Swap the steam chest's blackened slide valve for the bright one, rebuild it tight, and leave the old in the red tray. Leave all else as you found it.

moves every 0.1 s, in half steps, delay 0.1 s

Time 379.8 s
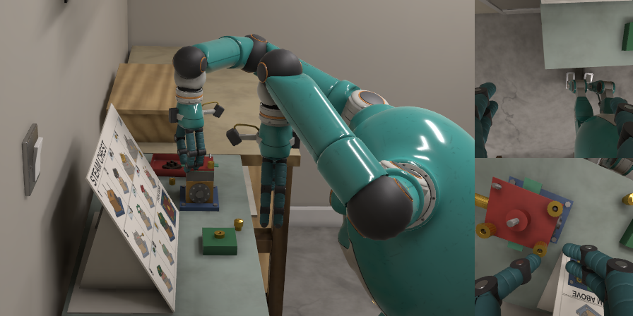C522 R479666666499600500545501411028t500474646i512518646m488521647e514618732 L521642562500600500503500600126t500575645i512426647m488426647e556618506

R534502516t500509499
R494500533t500511498i500502500e513502523
R451500548t500509498e510504519
R448502533t500502499
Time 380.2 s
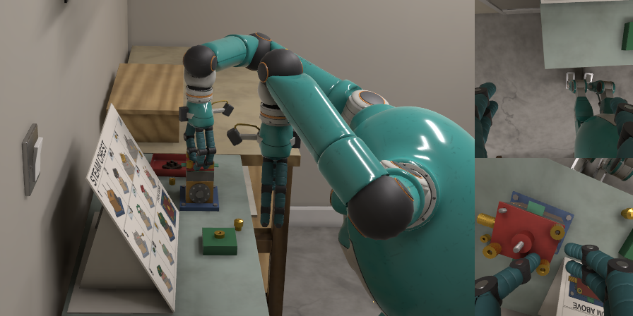C522 R483666671499600500545501411026t500478646i512520647m488521647e517618736 L521642562500600500503500600126t500575645i512426647m488426647e556618506

R463502505t500499500
R468500492t500497501
R472502485i500490499
R506502467i500487498
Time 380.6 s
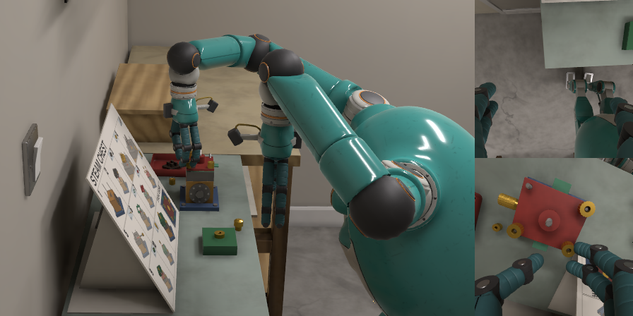C522 R474666674500600500546500411030t500479645i512531648m488521647e515619735 L521642561500600500503500600126t500575645i512426647m488426647e557618506

R546500450i500488497
R552498467i500496499
R539500496i500501500
R535502512t500505499i500503501e515492522
